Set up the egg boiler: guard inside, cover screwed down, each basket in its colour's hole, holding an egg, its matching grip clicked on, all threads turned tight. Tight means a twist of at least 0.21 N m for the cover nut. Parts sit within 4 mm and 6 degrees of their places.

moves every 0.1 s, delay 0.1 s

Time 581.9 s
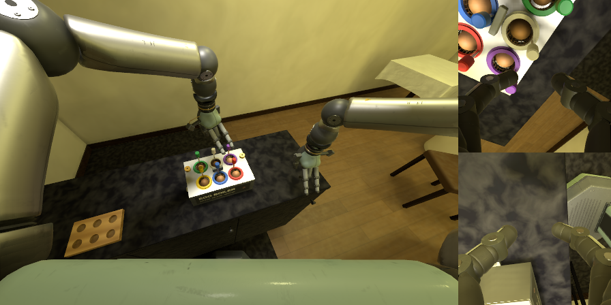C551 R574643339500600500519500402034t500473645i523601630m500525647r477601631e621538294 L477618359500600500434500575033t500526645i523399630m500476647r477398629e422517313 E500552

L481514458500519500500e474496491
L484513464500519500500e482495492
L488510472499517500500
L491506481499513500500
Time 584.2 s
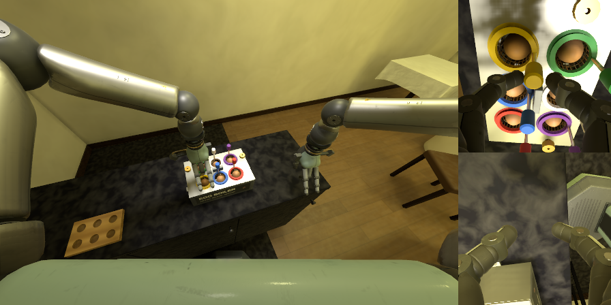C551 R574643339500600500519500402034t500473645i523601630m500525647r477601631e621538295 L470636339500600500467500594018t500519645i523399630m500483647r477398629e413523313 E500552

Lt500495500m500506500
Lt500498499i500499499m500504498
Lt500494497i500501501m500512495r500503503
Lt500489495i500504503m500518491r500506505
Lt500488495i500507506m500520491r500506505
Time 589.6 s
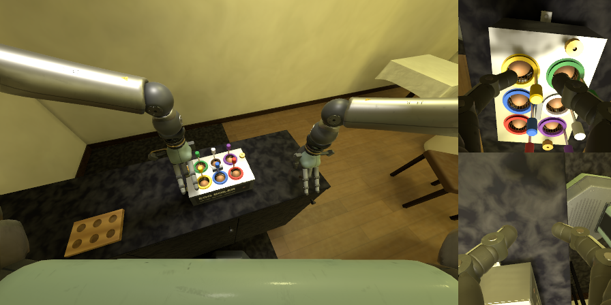C551 R574643339500600500519500402034t500473645i523601630m500525647r477601631e622538295 L452627330500600500467500594034t500527645i523398629m500475646r477397629e390521299 E500552

L455501479
L460501481
L468500485
L478500489
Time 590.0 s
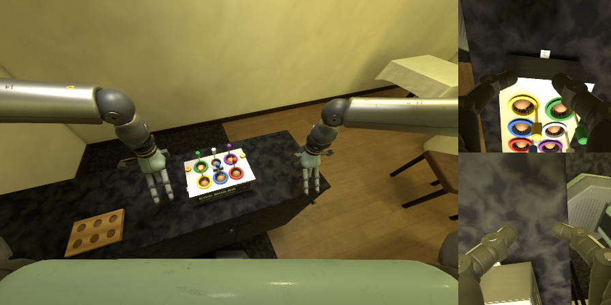C551 R575643339500600500519500402034t500473645i523601630m500525647r477601631e622538295 L433627322500600500467500594034t500527645i523398629m500475646r477397629e375526285 E500552

L487500494
L495501497
hold
hold
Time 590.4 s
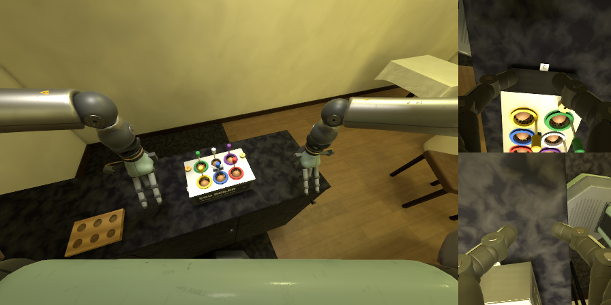C551 R575643339500600500519500402034t500473645i523601630m500525647r477601631e622538295 L428627320500600500467500594034t500527645i523398629m500475646r477397629e372527282 E500552

hold
hold
hold
hold
L508500502t500499500m500502500
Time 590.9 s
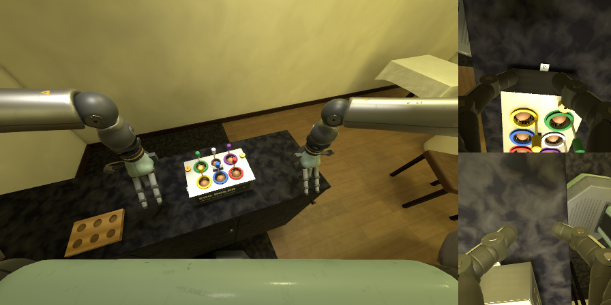C551 R575643339501600500519500402034t500473645i523601630m500525647r477601631e622538295 L428627320500600500467500594034t500527645i523398629m500475646r477397629e372527283 E500552

L517500506t500495499i500502502m500509498r500503502
L527499511t500499500i500499500m500502500r500500501e522490523
L534498515m500498501e528488527
L541498517m500496501e535490531
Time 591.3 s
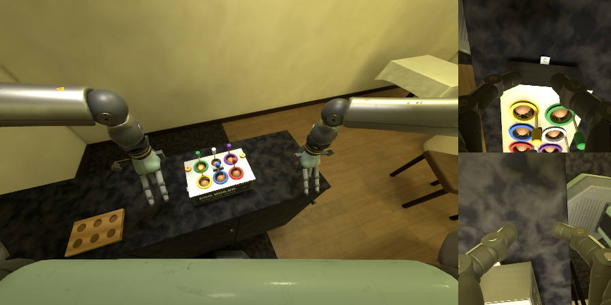C551 R575643339501600500519500402034t500473645i523601630m500525647r477601631e622538295 L437626324500600500467500594027t500525644i523398629m500480646r477398630e382523292 E500552

L544498518e538493531
L544498519e539494528
L543498518e540496525
L538498515501499500500e536497520
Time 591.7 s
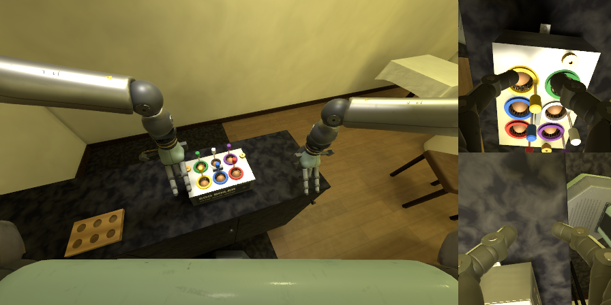C551 R574643339501600500519500402034t500473645i523601630m500525647r477601631e621538295 L456625333500600499467500594031t500525644i523398630m500476647r477398629e399521305 E500552

L532499513e530497515
L524499510
L515500506
L507500502
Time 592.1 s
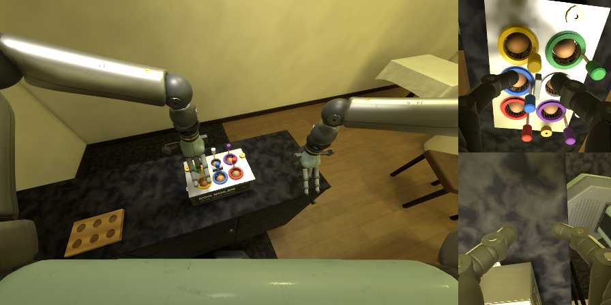C551 R574643339500600500519500402034t500473645i523601630m500525647r477601631e621538294 L469624338499600500466500594031t500525644i523398630m500476647r477398629e409520310 E500552

hold
hold
hold
hold
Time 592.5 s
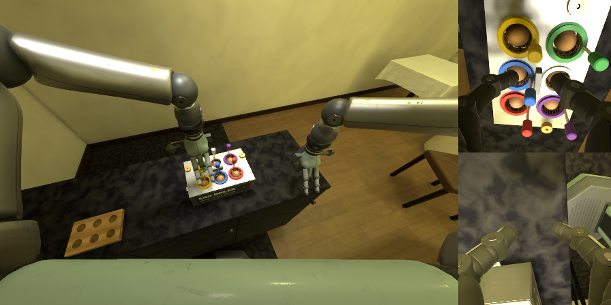C551 R574643339500600500519500402034t500473645i523601630m500525647r477601631e622538295 L470624339500600500466500594031t500525644i523398630m500476647r477398629e410521310 E500552

L498501499
hold
hold
hold
L496507498
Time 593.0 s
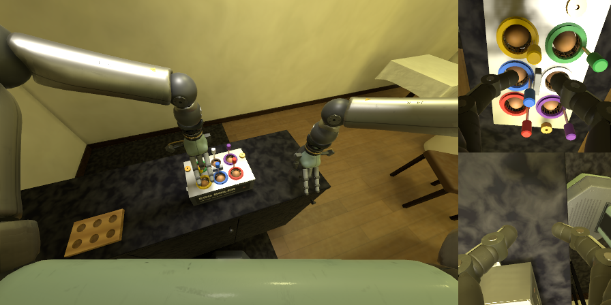C551 R574643339500600500519500402034t500473645i523601630m500525647r477601631e621538295 L470624339500600500466500594031t500525644i523398630m500476647r477398629e409521310 E500552

L495514497500499499500
L496520498
L497522499t500499500m500502500
L499520499t500496500m500505500
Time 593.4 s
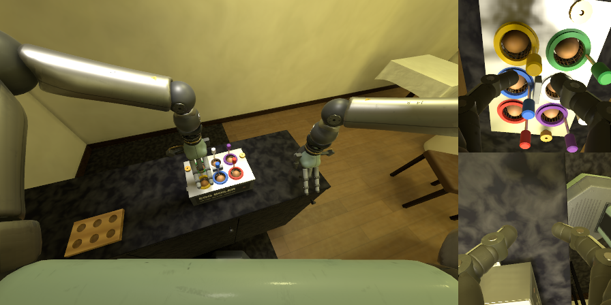C551 R574643339500600500519500402034t500473645i523601630m500525647r477601631e622538295 L469632339500600500465500594031t500525644i523398630m500477647r477398629e409525312 E500552

L500515498
L500507498t500496500m500505500
Lt500496500m500505500
L499501499t500496500m500505500
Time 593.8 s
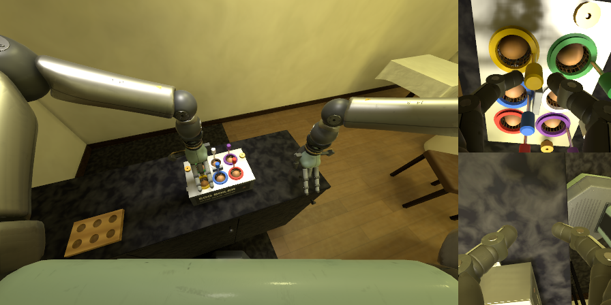C551 R574643339500600500519500402034t500473645i523601630m500525647r477601631e621538294 L469636338500600500465500594021t500521644i523398630m500482647r477398629e409528313 E500552

Lt500496501m500505500
Lt500496501m500500499
Lt500501500m500502499
Lt500496498i500501500m500510497r500502502
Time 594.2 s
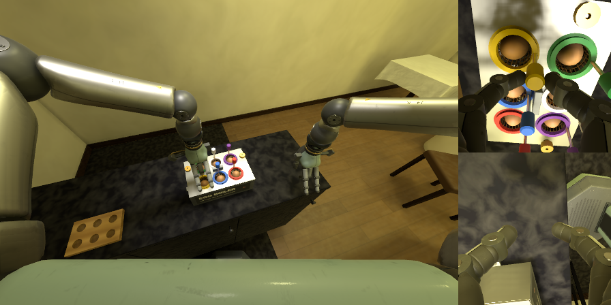C551 R574643339500600500519500402034t500473645i523601630m500525647r477601631e621538295 L469636339500600500465500594017t500518645i523398630m500484646r477398629e409528313 E500552

Lt500492496i500504503m500517494r500506505
Lt500488495i500506505m500520492r500506505
Li500506504m500518492r500506505
L500500499499501500500t500484494i500503502m500523489r500506505
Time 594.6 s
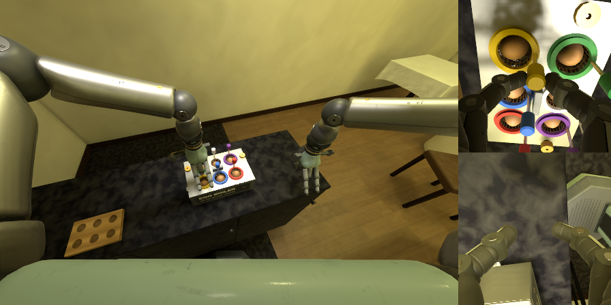C551 R574643339500600500519500402034t500473645i523601630m500525647r477601631e621538295 L469636338500600500465500594013t500518644i523407637m500487646r477403634e409528313 E500552

L502499500497502500500t500474487m500537477r500507505
L504498502494503499500t500468481i500499499m500545466r500507505
L503497504493503499500i500499499m500546465
L500498505493501498500t500468481r500505503
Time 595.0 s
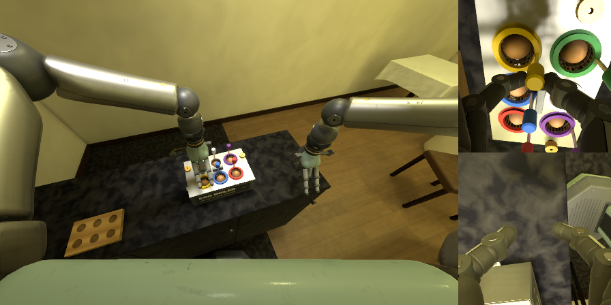C551 R574643339500600500519500402034t500473645i523601630m500525647r477601631e621538295 L470635340501600492469508595011t500516644i523413641m500486646r477411640e411528314 E500552

L498498506492500498500t500469482i500498498m500547465
L497499506491500498500
L498500506491500498500r500503502
L498501505493500499500
